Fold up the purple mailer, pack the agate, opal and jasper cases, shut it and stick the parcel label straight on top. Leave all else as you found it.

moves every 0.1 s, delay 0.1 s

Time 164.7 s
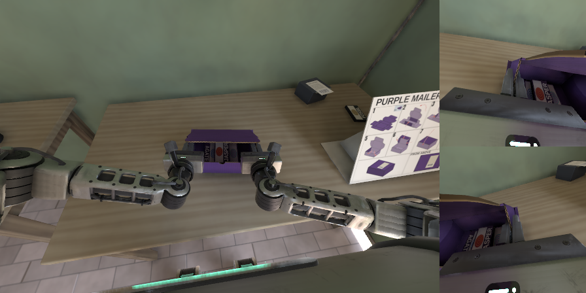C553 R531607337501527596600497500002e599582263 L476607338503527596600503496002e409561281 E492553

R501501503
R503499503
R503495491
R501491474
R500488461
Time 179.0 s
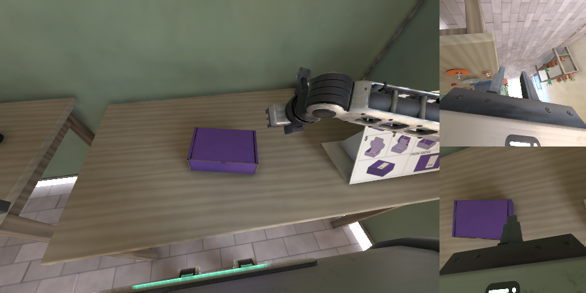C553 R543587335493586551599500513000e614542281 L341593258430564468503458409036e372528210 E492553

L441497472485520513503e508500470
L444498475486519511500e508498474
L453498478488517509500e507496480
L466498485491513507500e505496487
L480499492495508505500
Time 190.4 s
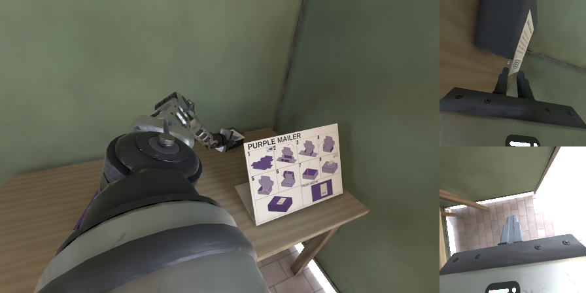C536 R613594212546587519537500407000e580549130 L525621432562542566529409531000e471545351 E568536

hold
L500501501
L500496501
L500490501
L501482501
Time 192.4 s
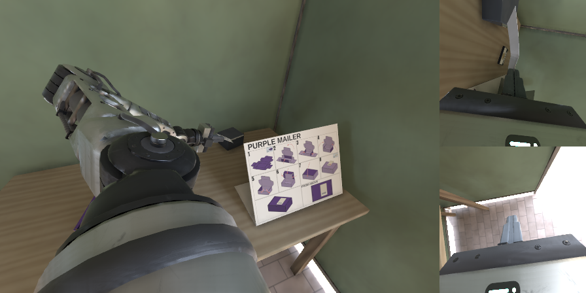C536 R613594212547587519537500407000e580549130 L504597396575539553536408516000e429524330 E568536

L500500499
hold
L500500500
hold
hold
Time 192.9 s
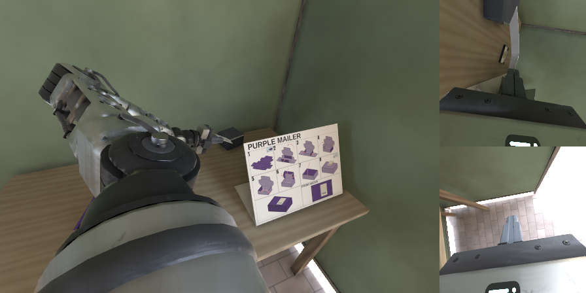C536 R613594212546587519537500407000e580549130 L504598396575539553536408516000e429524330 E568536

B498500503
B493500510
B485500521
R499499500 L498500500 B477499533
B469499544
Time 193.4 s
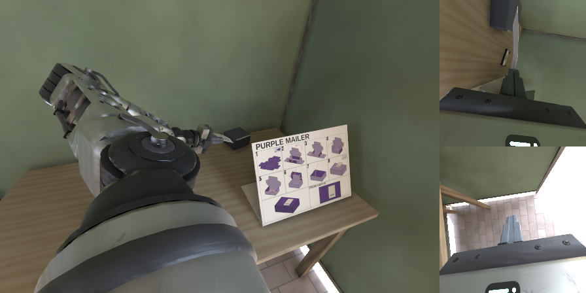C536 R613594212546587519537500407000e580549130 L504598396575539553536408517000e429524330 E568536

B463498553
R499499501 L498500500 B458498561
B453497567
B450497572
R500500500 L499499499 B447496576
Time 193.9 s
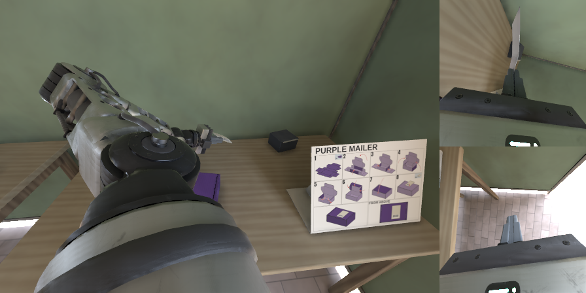C536 R613594212546587518537500407000e581549130 L503598396575539553536408517000e429524330 E568536

B446496578
B446496578
B448496576
B450496573
B453497568
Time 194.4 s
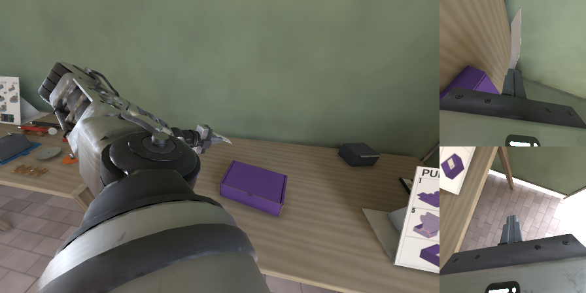C536 R614594212547587518537500407000e581549130 L503598396576539553536408516000e429524330 E568536

B458498561
B464498553
B470499544
R501501499 L502500500 B477499533
R500500499 B484500522
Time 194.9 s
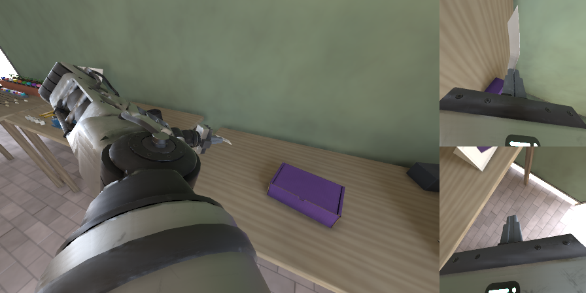C536 R614594212547587518537500407000e581549130 L504598396576539553536408516000e429524330 E568536

B492500512
R501501499 L503500500 B500500507
B506500512
B512500524
R500500501 L499500501 B517501537
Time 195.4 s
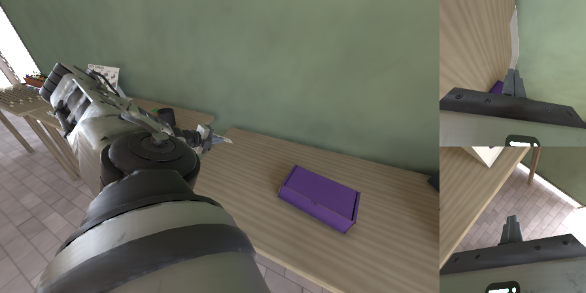C536 R614594212547586519537500407000e580549130 L504597396575539553536408516000e429524330 E568536

L498501501 B522501548
B527501557
R500500501 B530502565
L500500500 B533502571
B535502575
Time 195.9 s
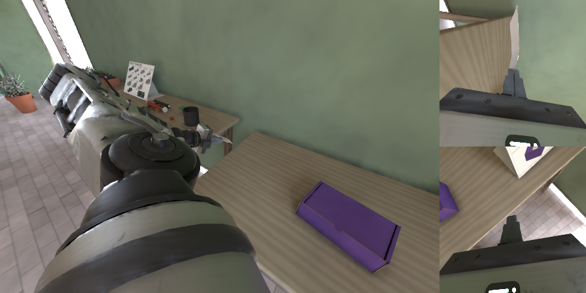C536 R613594212546587519537500407000e580549130 L503598396575539553536408516000e429524330 E568536

R500500501 B535503577
L500500500 B535503576
B534502573
B532502569
B529502563
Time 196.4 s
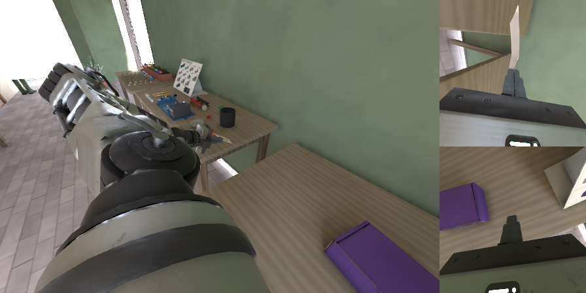C536 R613594212546587519537500407000e580549131 L503598396575539553536408516000e429524330 E568536

B525502554
L500500500 B520501544
R500499499 B515500533
R500499498 L501499500 B510500521
B504500509
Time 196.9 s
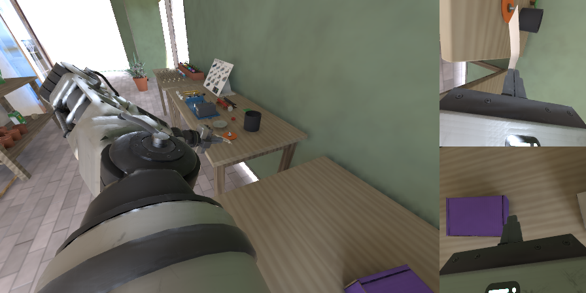C536 R614594212546587518537500407000e580549130 L503598396575539553536408517000e429524330 E568536

R499500499 L502500500
hold
L500500499
hold
hold
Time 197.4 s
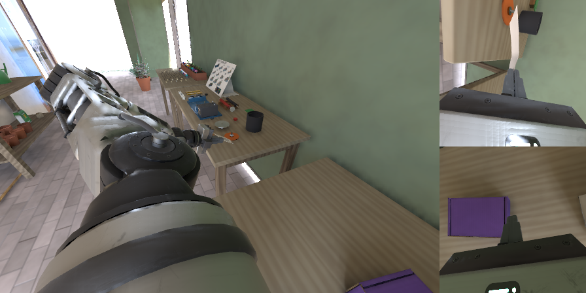C536 R613594212546587519537500407000e580549130 L504598396575539553536408517000e429524330 E568536

hold
E495501
E477505
E448511
E415518
E386524
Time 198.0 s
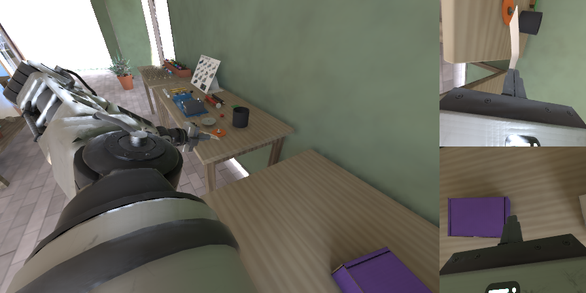C538 R614593233542587527553500415000e596548146 L473597394565539565532408523000e411523316 E557538

E363528
E350531
E347531
E355530
E373526
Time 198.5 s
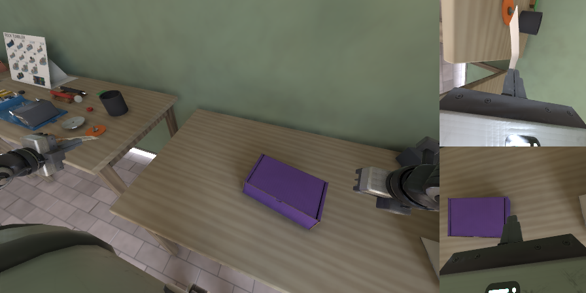C548 R577589313512587549597500477000e625544239 L363593329500539592507408539000e374519230 E513547

E399520
E433513
hold
hold
hold
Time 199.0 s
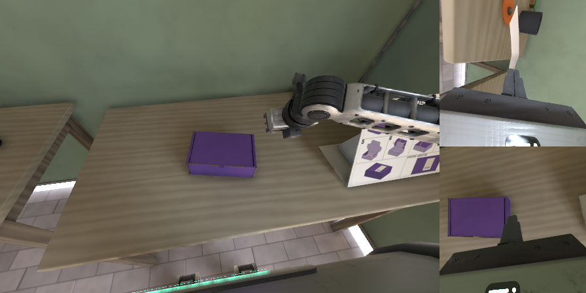C552 R541588336493587550599500514000e612543284 L336591274467539586493408539000e382518185 E491552

hold
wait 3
L514500506499504500500
L529501513499509500500
L539501517499512500500
L545501521498514500500
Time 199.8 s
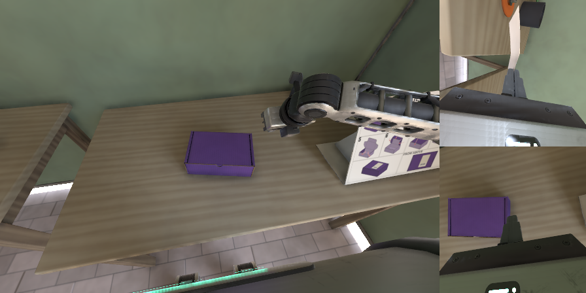C552 R540588336493587550599500514000e612543284 L344592277474540588496409540000e382517185 E491552

L552501523498516500500
L557502525498517500500e496503506
L559502525498518500500
L558501524498518500500
L559502524497518500500
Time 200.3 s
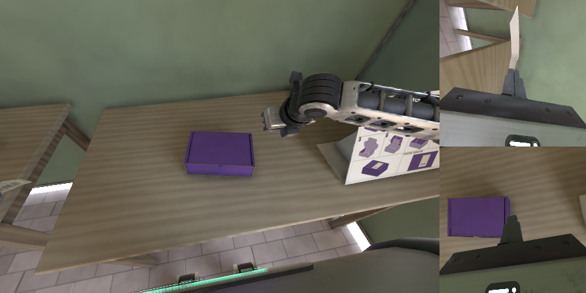C552 R540588336493587550599500514000e612543284 L373592289502543590509410543000e379517190 E491552

L559502524497518500500
L559502524498518500500
L559502524498518500500
L559501523498518500500
L556501521498517501500
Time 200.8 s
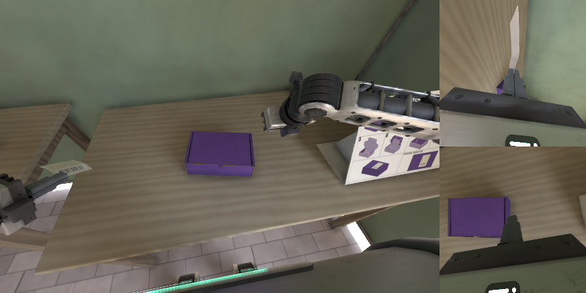C552 R540588336493587550599500514000e612543284 L406593302531547582524412541000e373523204 E491552

L541500515498512500500
L526500509499507500500
L519500506499506500500
L518500506499505500500
L518500506499505500500
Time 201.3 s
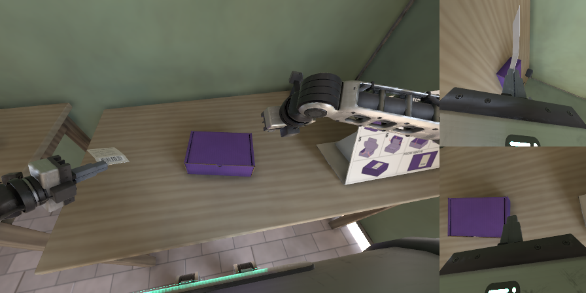C552 R540588336493587550599500514000e612543284 L424593309545550574532413538000e371528214 E491552

L517500506500505500500
L525500508499508500500
Re500500499 L542500513498513501500e500522528
R495503503498501501500 L555498517498517501500e503531537
R486509507493503502500 L560499516497517500500e507532543
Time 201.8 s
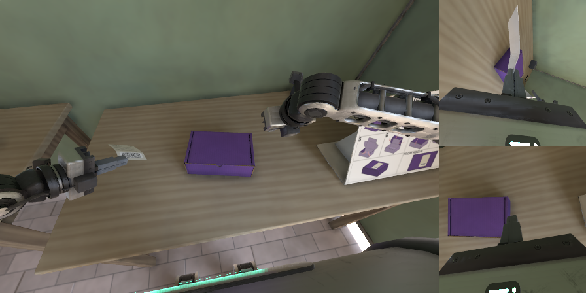C552 R540587336493587549599500514000e611543285 L441593314557552564539415534000e371537227 E491552

R476516512488505503500 L558497518498517500500
R467522516485507505500 L558498517498517501500
R464522517483508505500 L558497517498517501500
R465521516483507505500 L558497516498517501500
R470518514487506505500 L556498515498516501500
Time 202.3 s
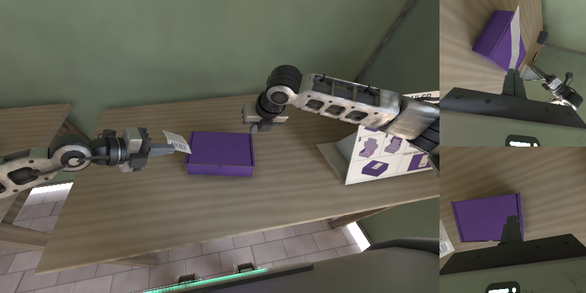C552 R525598344490596526600510501000e593550299 L473592323573555540550416523000e382551255 E491552

R479513509491505504500 L552501514498515501500e534510547
R488507505494503502500 L545504512498513501500
R495503502 L535508509499510501500
L525511507500507500500
L515513504500505500500
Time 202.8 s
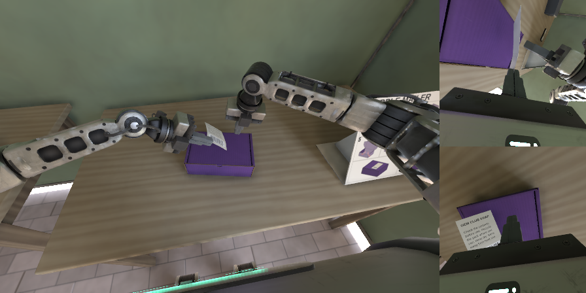C552 R517603347487598514599514494000e586552302 L498595329580557518556418512000e399557274 E491552

L507512502
L502510501
L501507500
L500503500
hold
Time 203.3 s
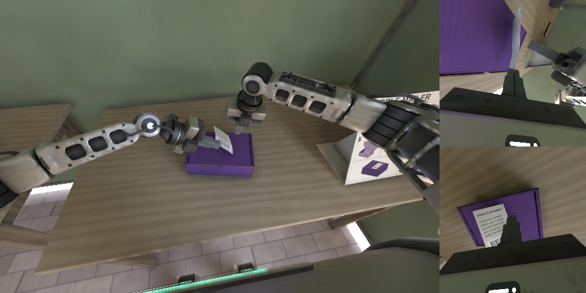C552 R517603347487598515599514494000e586552302 L500600330580557517556418511000e401560274 E491552

hold
hold
L497500500499503500500
L494502499499506500500
L495510499
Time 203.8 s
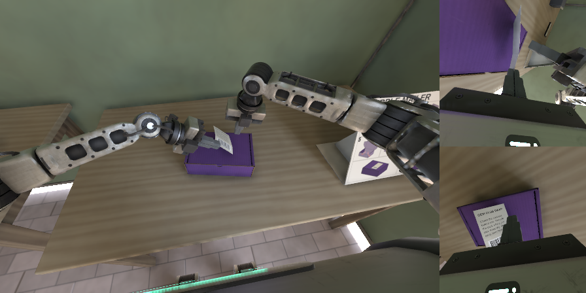C552 R517603347487598515599514494000e586552302 L499600330581557514557418510000e402560274 E491552

L498517499
L497519499
L493517499
L493515499
L494514500
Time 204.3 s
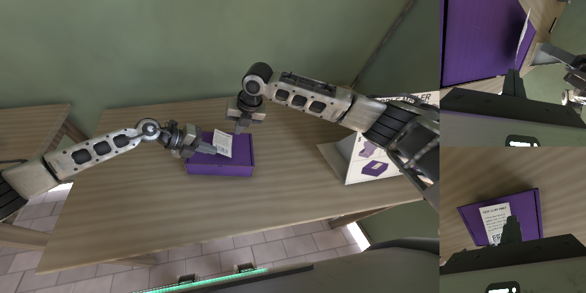C552 R517603347487598515599514494000e586552302 L497608329581557512557418509000e402564272 E491552

L497512500
L498508499
L499506499
L499504500
hold
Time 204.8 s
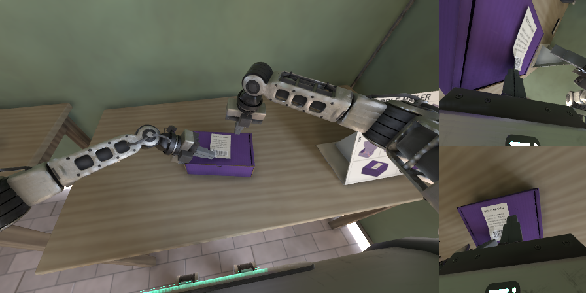C552 R517603347487598515599514494000e586552302 L495614329581557512557418509000e403567270 E491552

hold
R490505501
R479511502
R474516502
R476518502
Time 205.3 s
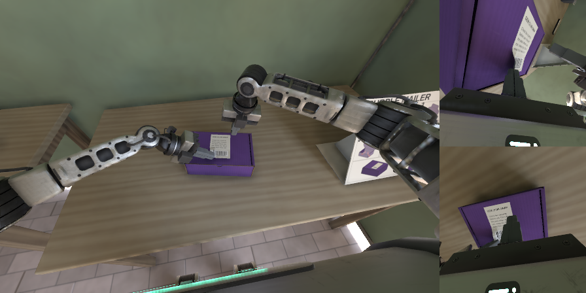C552 R511606348487598515599514494000e579555304 L495614329581557512557418509000e403567271 E491552

R483519501
R490518501
R496514500
R499510500 L500500500500500500516
R500506500 L502497501
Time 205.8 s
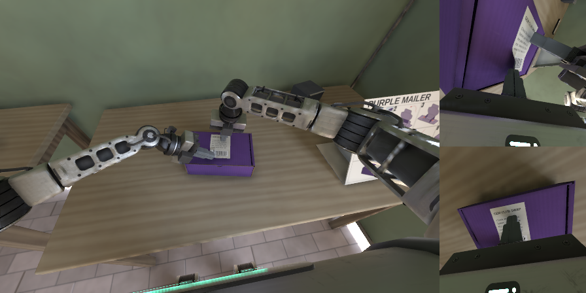C552 R504615348487598515599514494000e574559304 L496613329581557512556418508016e403566271 E491552

L501497500
L497495499
L490498498
L484500498
L483500498
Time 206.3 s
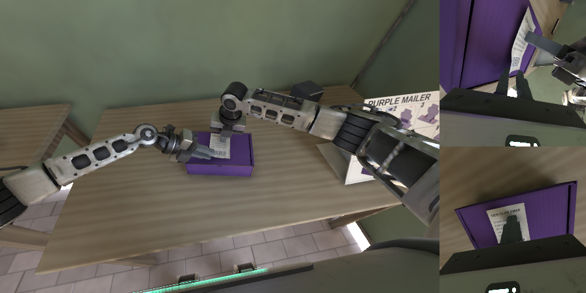C552 R504616348487598515599514494000e574559304 L493612329581558512557418509016e400565269 E491552

L483499498
L484497499500501501493
L484497505499501507500
R500500500 L484497512498500513484
R500495500 L484500514498500514500
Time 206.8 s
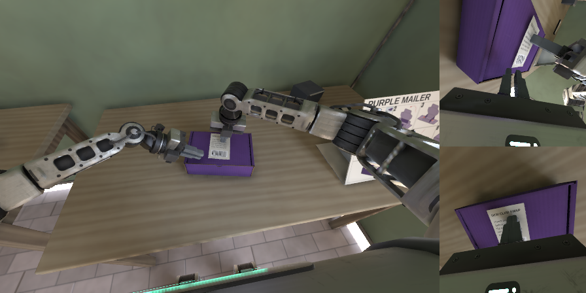C552 R504616348487598515599514494000e574559304 L484611330577563511562422509000e397561270 E491552

R500491501499500499534 L486505512498500512500
R497494506492499493500 L492511507499500508500e504493509
R493500510486499487500 L498514502
R494505507489499490500 L499513501
R498509501 L499508500
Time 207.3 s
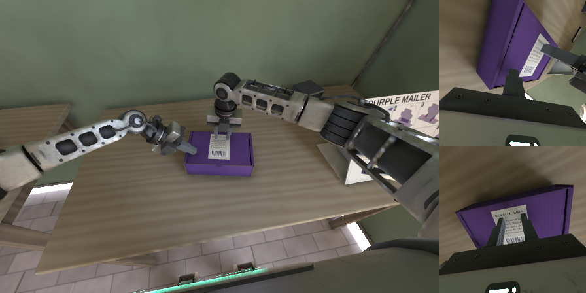C552 R502614351500600500600500494034e561555308 L479615334567574510573433510000e399558273 E491552

R501507496 L500505500
R500504492
R499502486
R499502480e511502498
R499502477 L500505500
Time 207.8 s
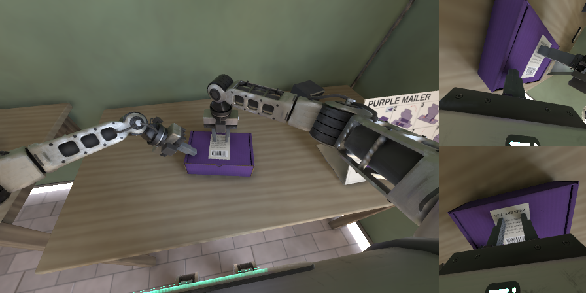C552 R502616347500600501600500494034e563556308 L479615334567574510573432510000e399558273 E491552

R499502475
R499502474
R499502474
R499502476
R499502478
